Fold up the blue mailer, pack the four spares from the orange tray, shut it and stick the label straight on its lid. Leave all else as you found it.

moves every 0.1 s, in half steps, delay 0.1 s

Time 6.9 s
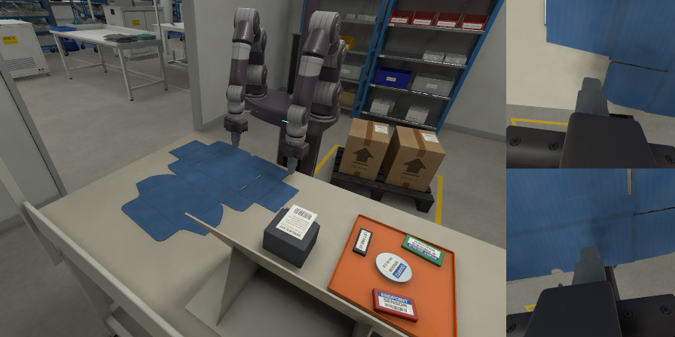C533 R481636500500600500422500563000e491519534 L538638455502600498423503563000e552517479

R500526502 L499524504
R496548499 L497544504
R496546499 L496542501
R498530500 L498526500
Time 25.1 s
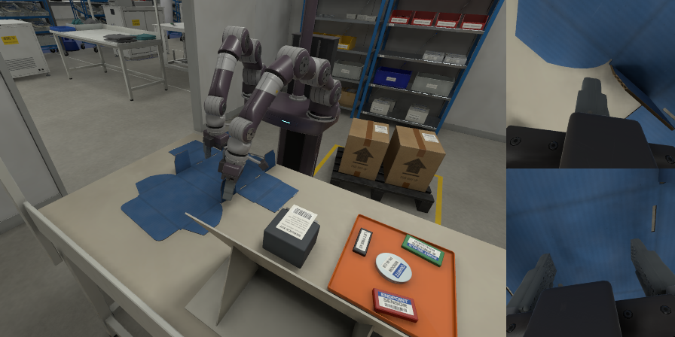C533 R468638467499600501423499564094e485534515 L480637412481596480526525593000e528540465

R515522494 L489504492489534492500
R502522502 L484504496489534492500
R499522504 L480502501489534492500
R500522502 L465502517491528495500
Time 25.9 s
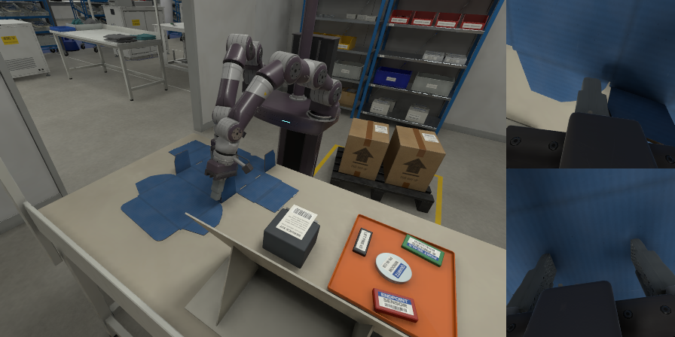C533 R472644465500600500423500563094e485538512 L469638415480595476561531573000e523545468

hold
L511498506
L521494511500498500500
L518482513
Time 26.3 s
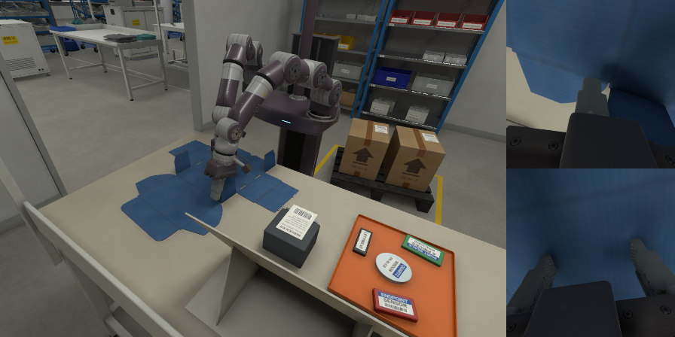C533 R472644465500600500423500563094e485538512 L471638415480595476560531573000e524543468

L516474516505500497500
R499514504 L516468518509500493500
L517464521509500493500
L521466527507500495500
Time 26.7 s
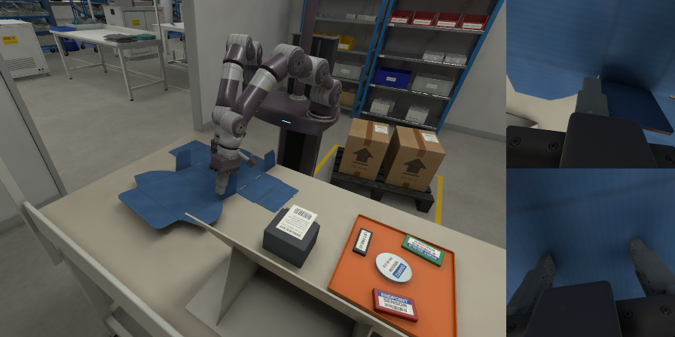C533 R472644465500600500423500563094e485538512 L474633418482596479561528575000e525539470

L522468529
L526472534
L529474538
L532482543500500500500
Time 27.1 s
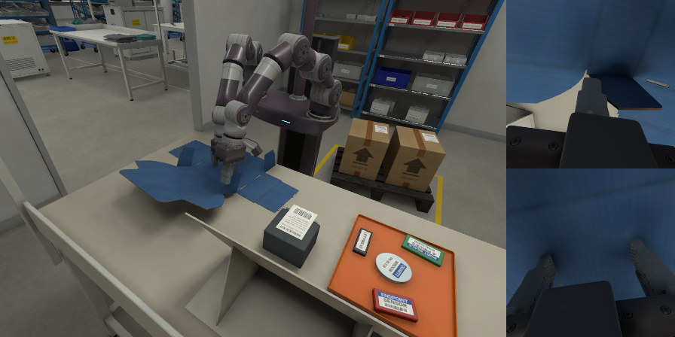C533 R472644465500600500423500563094e485538512 L478627423484597481561525575000e529531473

L534488545498500500500
L532496543498500502500
L529494538498500502500
L526464534
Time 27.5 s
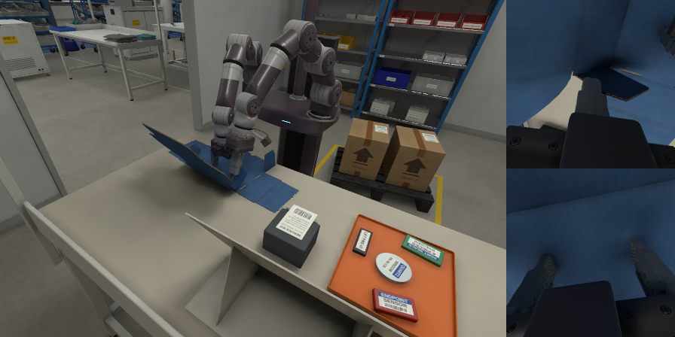C533 R472644465500600500423500563094e485539512 L485624432482596479561528574000e534522479

L526436534505500497500
L538450550511498493500
L555484570516498490500
L562502579516498488500
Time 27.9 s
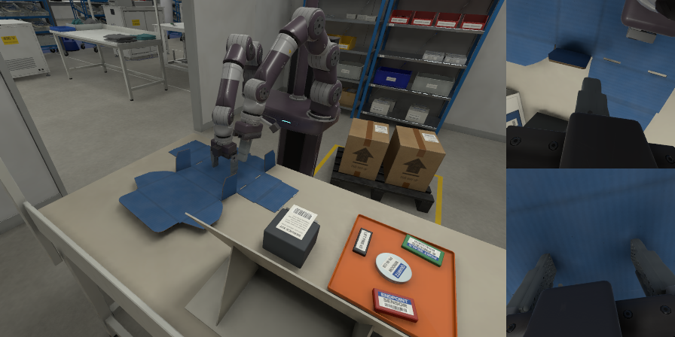C533 R472644465500600500423500563094e485539512 L492615441484597481560525576000e541514487

L563506583516498488500
L565506584516500488500
L565506584518500488500
L565506584518500488500
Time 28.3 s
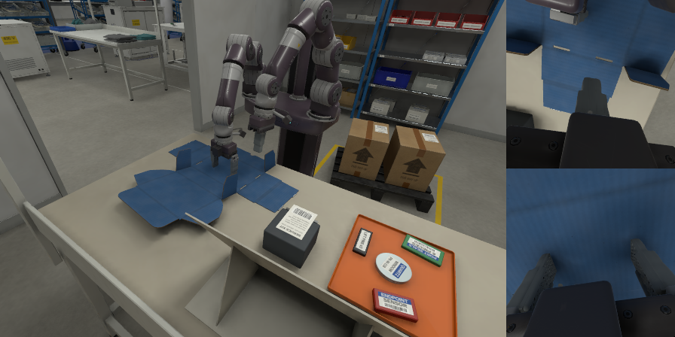C533 R472644465500600500423500563094e485539512 L507616458492599491561512578000e547508494

L565508584516502486500
L564516581514502486500
L556528574514502488500
L541556554511502491500
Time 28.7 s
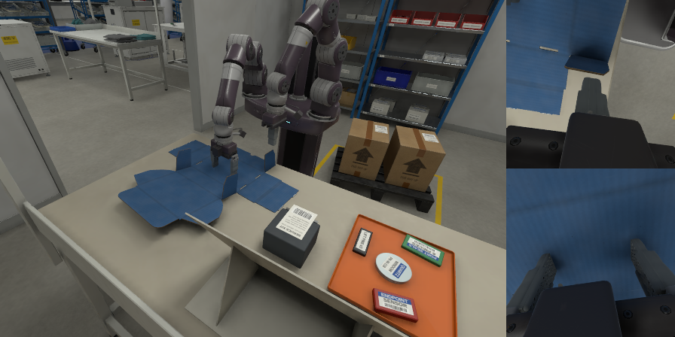C533 R472644465500600500423500563094e485539512 L521618476501600502562498578000e553505500

L524584532507502495500e445538460
L512600516e426554448
L505596509e430564448
L501560504
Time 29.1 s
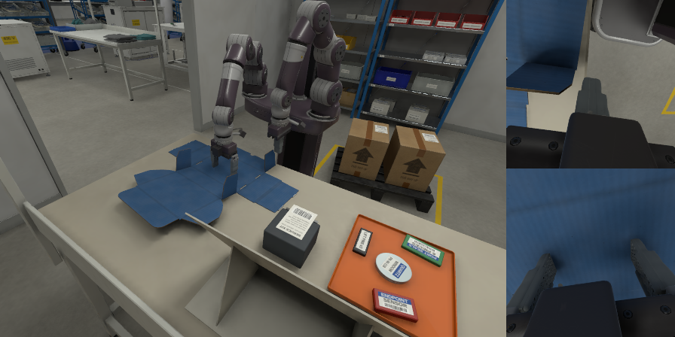C533 R472644465500600500423500563094e485538512 L528635484506600507563491577000e543512494

L500520500
hold
hold
hold
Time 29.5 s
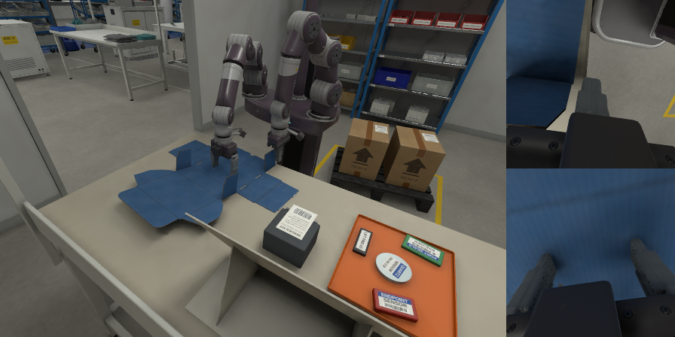C533 R472644465500600500423500563094e485539512 L528643485505600507563491577000e538517490

hold
L496500501
hold
L498500500
hold
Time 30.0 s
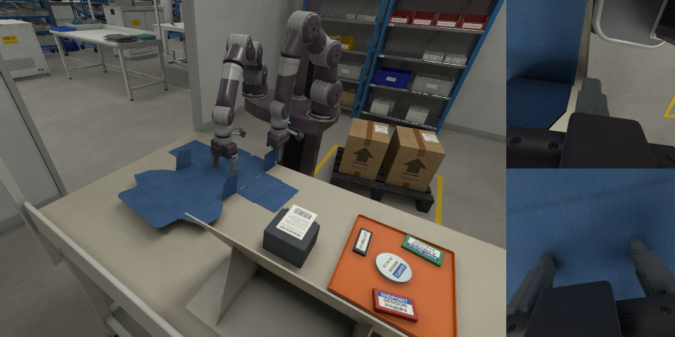C533 R472644465500600500423500563094e485539512 L528643485505600507563491577000e538518490

hold
L495498491
L490496483498498498500
L490486484
L491474491500500500500
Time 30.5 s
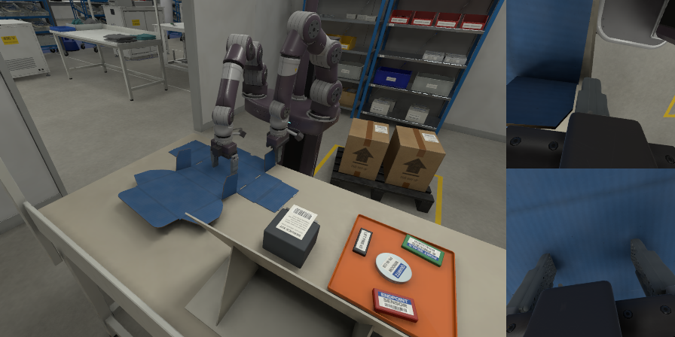C533 R472644465500600500423500564094e485539512 L527642482506600507562491578000e538517490

L491468491
L489464488
L486464484
L483464479
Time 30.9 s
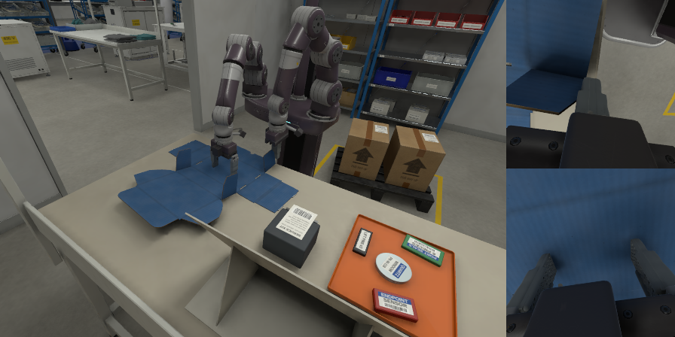C533 R472644465500600500423500564094e485539512 L525635480506600507563491578000e542513492

L478466473
L472466468
L469470463
L465476459
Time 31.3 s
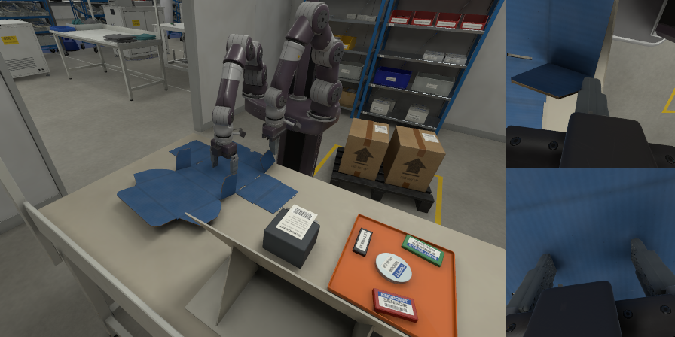C533 R471644464500600500423500564094e485539512 L522629476506600507562490578000e544511493

L460486454
R501512504 L458494452
R506500501 L460504452
R506486501500498500500 L462514452
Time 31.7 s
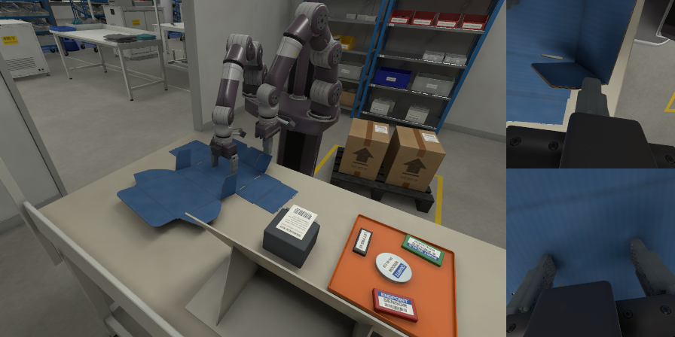C533 R471644464500600500423500564094e485539512 L513625466506600507562490578000e541513488

R479484517 L466522457
R448490541498498502500 L473526464
R432494555498498502500 L484518482
R429496559497500504500 L497510495
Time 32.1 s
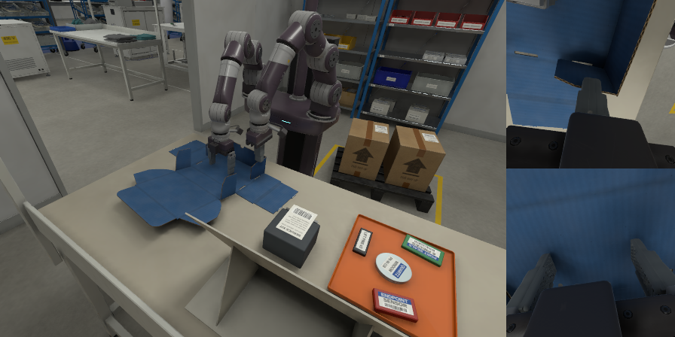C533 R467642468500600499422500563094e483536515 L507628457506600507562491578000e537518484

R432506557495500503500
R437514550493500505500
R462514529486502514500
R486510510477502521500
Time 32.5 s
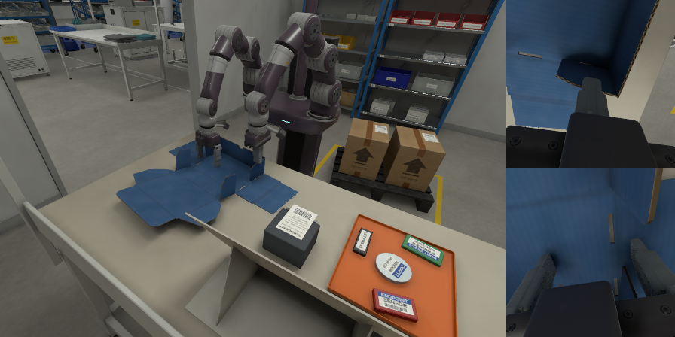C533 R452644481498600495422501563094e474533521 L506628457506600507562491578000e537518483

R499508504475500523500
R503508505475498519500
R507508505478498515500
R509510505480498513500
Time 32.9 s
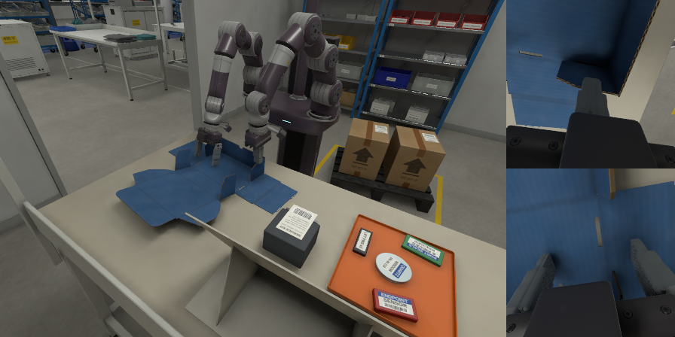C533 R450643481480595477423499563094e478530527 L506628456505600506562492578000e537518483

R509510507482500512500e535546565 L500496502e498502498
R509512507 L496460497498500500500
R509514505498500498500 L484430482493500505500
R505514505 L464440457488500513500
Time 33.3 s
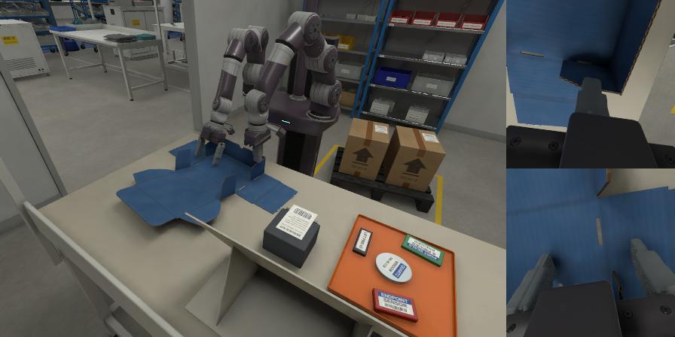C533 R450643482471589465422499563094e485536540 L505625456506600506563492578000e538517484

L446464436482500516500
L437480427478500515500
L434488422477500517500
L436494423482500516500
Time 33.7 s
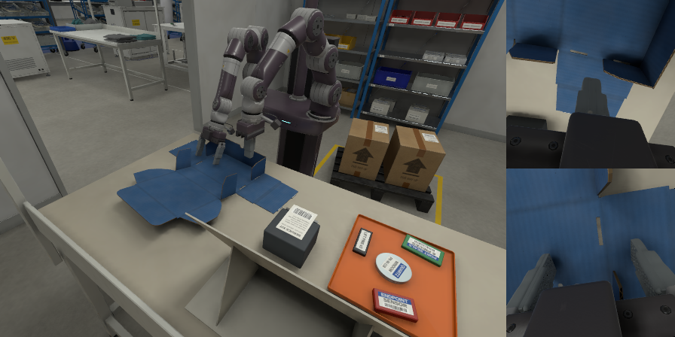C533 R450643482471589466422499562094e485536539 L495615444496600494563507578000e538516484

L438502421484500512500
L438508419486500510500
L442516421489500509500
L449532430491500507500
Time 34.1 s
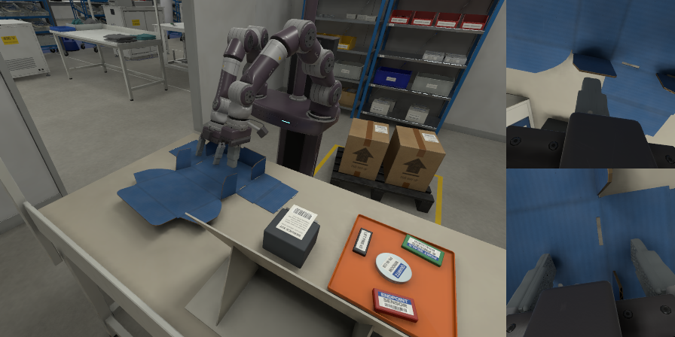C533 R451643482471589466422499562094e485536539 L479616425486598483561522576000e530527475

L459552444493500507500
L478576471
L495580493
L502550502
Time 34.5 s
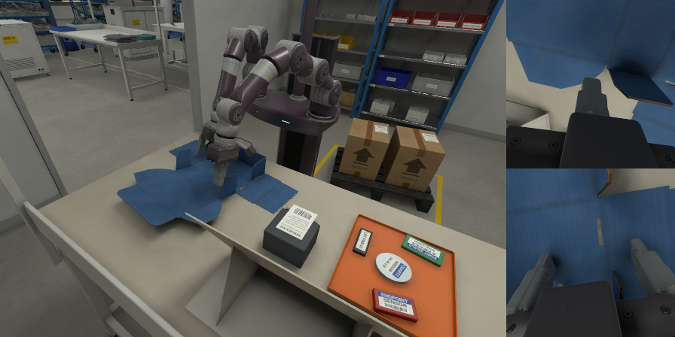C533 R451643482471589466422499562094e485536539 L472627415484597480560526575000e526538469

hold
hold
L500500502498500500500
hold
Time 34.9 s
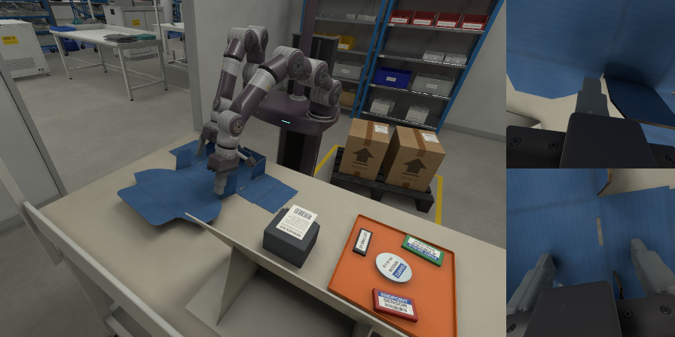C533 R451643482471589466422499562094e485536539 L473633415483596479560527575000e525541468

hold
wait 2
L502498502
L504498503
hold
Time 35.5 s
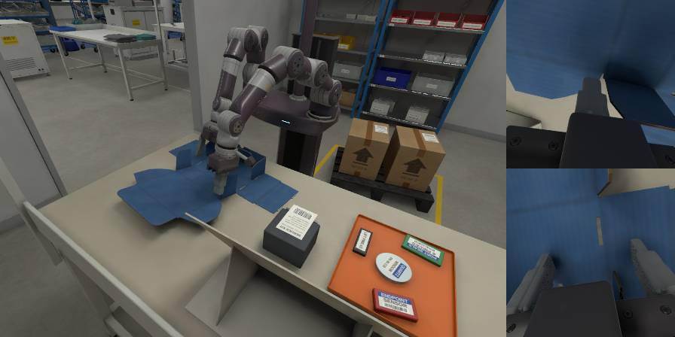C533 R451643482471589466422499562094e485536539 L473633416483596478560527575000e525541469

hold
L501498506500504500500
L504494515502506500500
L511482524504504499500
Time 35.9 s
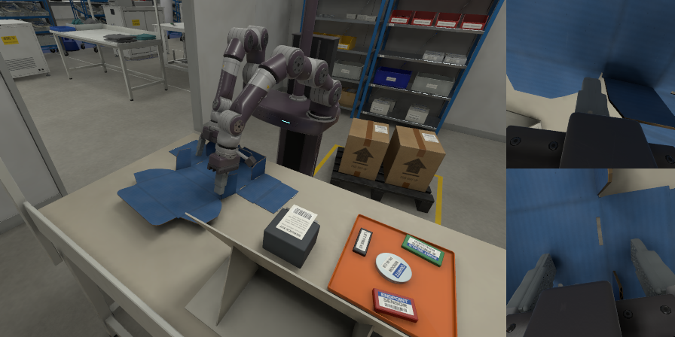C533 R451643482471589466422499562094e485536539 L473633416483596479561527574000e525540469

L521470527505500497500
L526466532
L531470539502500498500
L536478545
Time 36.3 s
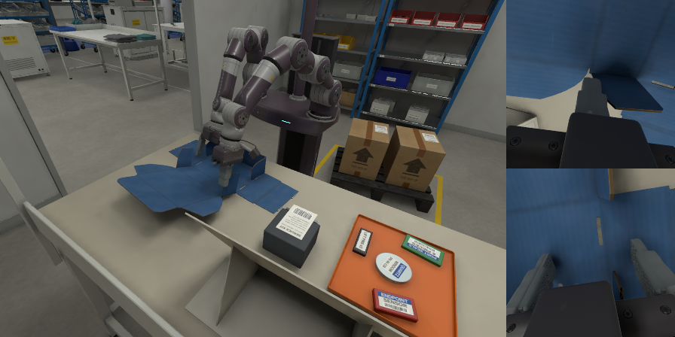C533 R451643482471589466422499562094e485536539 L478627422484597481562525574000e529530474

L540484550500500500500
L543496552495500503500
L543506552493500505500
L542516550493500505500
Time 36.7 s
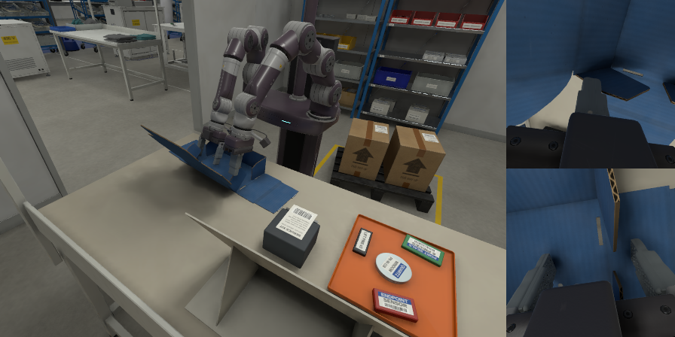C533 R451643482471589466422499562094e485536539 L485624431482596479562528573000e534523479

L536522543495500505500
L522518527
L507508511500500500500
hold
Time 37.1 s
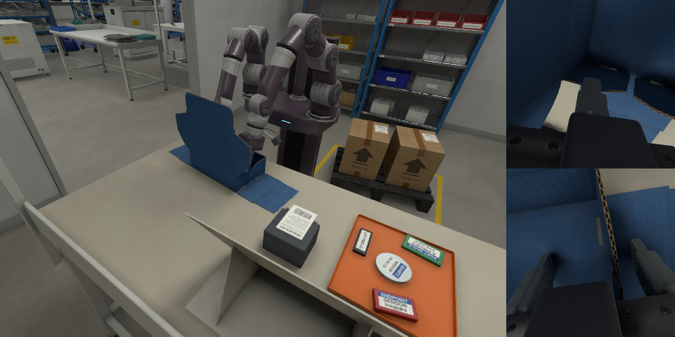C533 R451643482471589466422499562094e485536539 L492627440478594475561534572000e537519483

hold
R502508502496504499460
R500504502496506499460
R498504502498504498460
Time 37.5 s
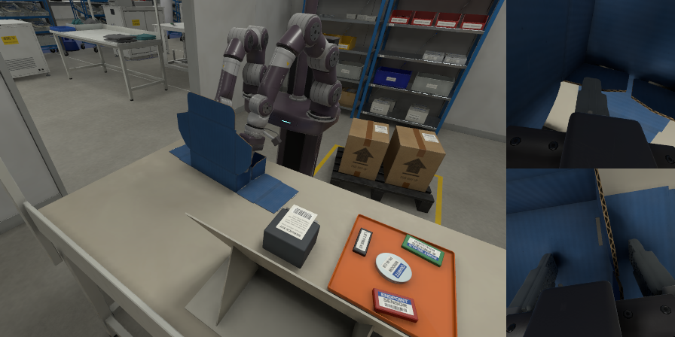C533 R451643482471589466422499563073e485536540 L492627440478594475561534572000e537519483

R494504503498502500460
R491504507496502499467
R491504509
hold
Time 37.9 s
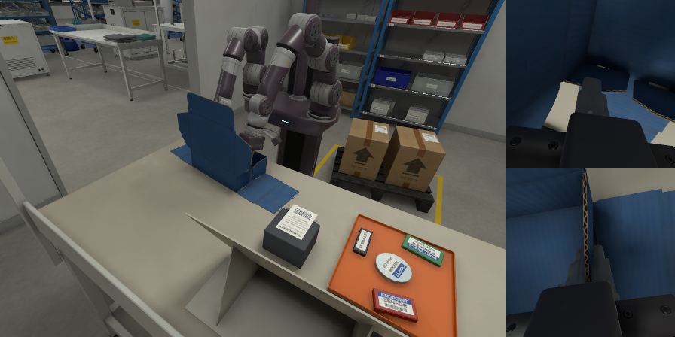C533 R449642483471590467424499565007e484535540 L492627440478594475561534572000e537519484

R500506500
R502506500
hold
R502510498
R502514498
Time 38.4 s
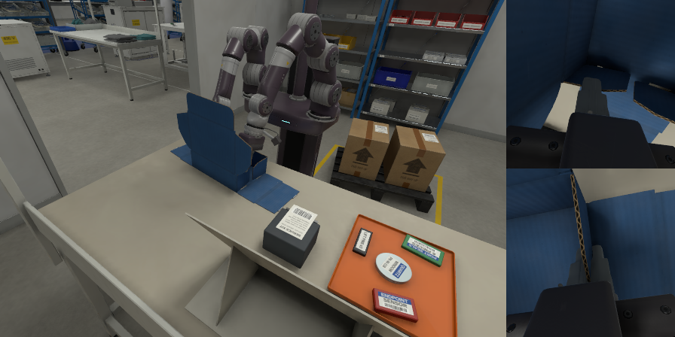C533 R448642484470590467424499565006e484535540 L492627440478594475561534572000e537519484

hold
hold
L500486498500500498540
L506470499500498498540
